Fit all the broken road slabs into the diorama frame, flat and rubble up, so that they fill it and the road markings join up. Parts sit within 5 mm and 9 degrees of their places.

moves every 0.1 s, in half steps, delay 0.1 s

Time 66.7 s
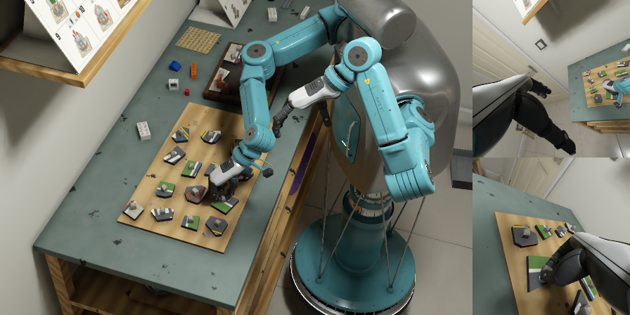C546 R497872564500600500404500474002t515535625i516560626m506544574e521812644 L541763523500600500598500521096t515512623i521394624m504394625e595767488

hold
R500488500m500500498
R500466500
R498440510500506500500
R495418530501518502500
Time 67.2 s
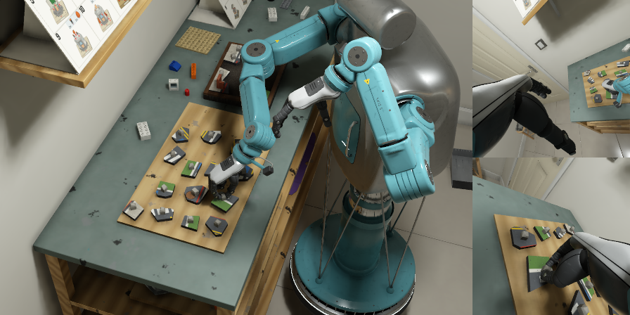C546 R497867564500600500403500474002t515535624i516560625m506544573e520808645 L541763523500600500598500521096t515512623i521394624m504394625e595767488

R492418554500534500500
R489440578500550500500
R491466593502560499500
R495486598502564499500e487470534
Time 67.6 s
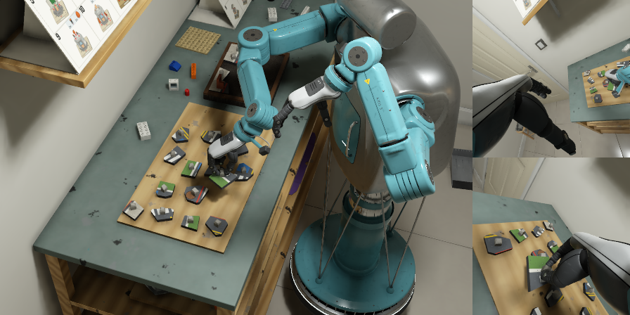C546 R495853578499600499400499502002t515535624i516560625m506544573e516802652 L541763523500600500598500521096t515512623i521394624m504394625e595767488

R498498598502564499500e487454536
R499500600502564499500e490448537
R503500603502564499500e492450540
R506500601502564499500e495448534
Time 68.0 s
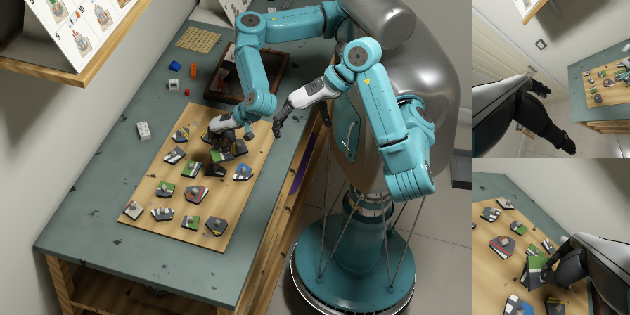C546 R495852599500600499412500547002t515535624i516560625m506544573e514792660 L541763523500600500598500521096t515512623i521394624m504394625e595767488

R510502599502564499500e498450535
R512502600502564499500e502446538
R515500601502564499500e505446538
R518500597502564499500e508444541
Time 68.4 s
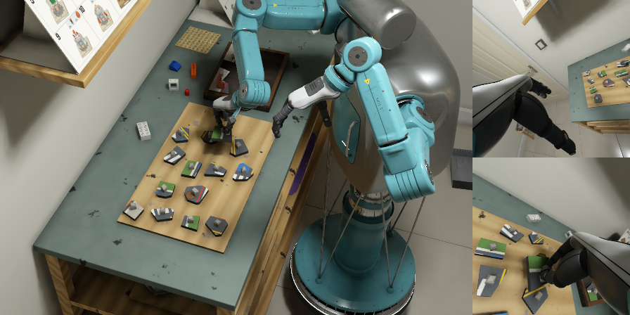C546 R497852620499600499442500582002t515535624i516560625m506544573e514780669 L541763523500600500598500521096t515512623i521394624m504394625e595767488

R521502595501564497500e508456545
R523500594501564497500
R525500593502564499500
R526502592502564499500
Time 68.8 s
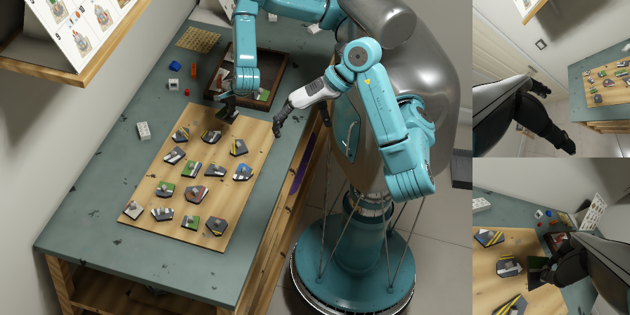C546 R502851640499600499485501599002t515535624i516560625m506544573e516775681 L541763523500600500598500521096t515512623i521394624m504394625e595767488

R530502591502564499500
R531502588502564499500
R532500585501564497500
R532500582499564498500e529504584
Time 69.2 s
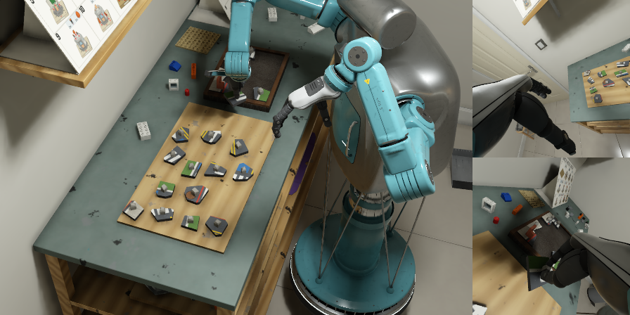C546 R509852659499600500532500595002t515535624i516560625m506544573e519777699 L541763523500600500598500521096t515512623i521394624m504394625e595767488

R533500580500564500500e534502586
R534500577502564499500
R533500575502562499500
R532502573502562499500
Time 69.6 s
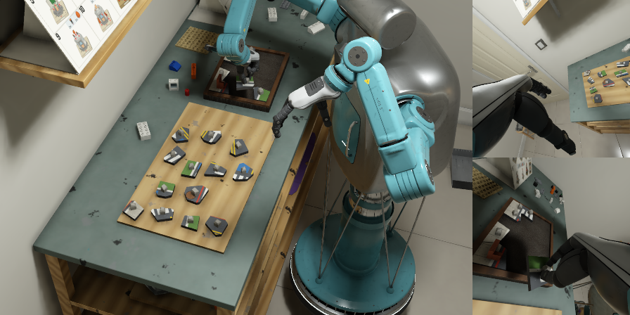C546 R516852676499600500572501569002t515535624i516560625m506544573e529779717 L541763523500600500598500521096t515512623i521394624m504394625e595767488

R534502573499564498500
R533500571499564498500
R532500569502562499500
R531500567502562499500
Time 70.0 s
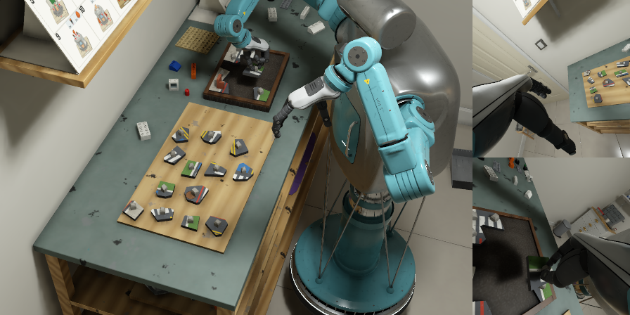C546 R523852692500600499596500528002t515535624i516560625m506544573e544785735 L541763523500600500598500521096t515512623i521394624m504394625e595767488

R531500567500562500500
R530500565500564500500
R530500565502564499500
R529500564502562499500
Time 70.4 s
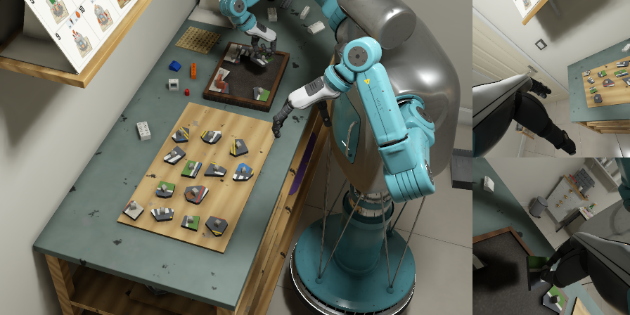C546 R531852708500600500597500475002t515535624i516560625m506544573e565795746 L541763523500600500598500521096t515512623i521394624m504394625e595767488

R527502563502562499500e589542523
R527504563500564500500e583524515
R526512561500560500500
R522522554502554499500
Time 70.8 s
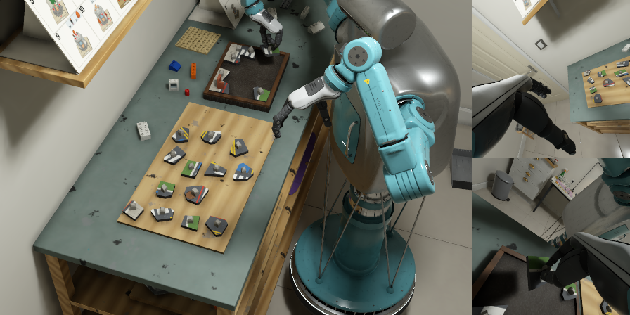C546 R536852720500600499578500438002t515535624i516560625m506544573e583802749 L541763523500600500598500521096t515512623i521394624m504394625e595767488

R515532542502542499500e547502502
R510536527500526500500
R505528513500512500500
hold
